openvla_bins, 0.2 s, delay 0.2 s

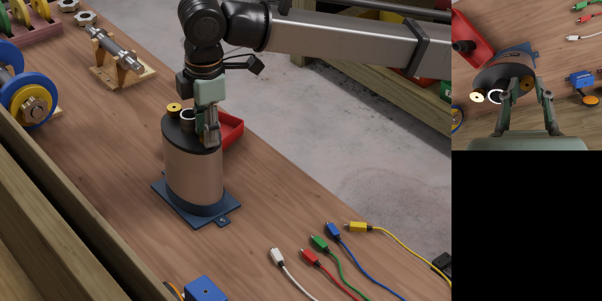R -33 -33 1342, 2 78 63, 38 57 -73, 32. Camera 1011, -2 -78 -63

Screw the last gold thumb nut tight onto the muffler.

128 128 128 126 62 74 84
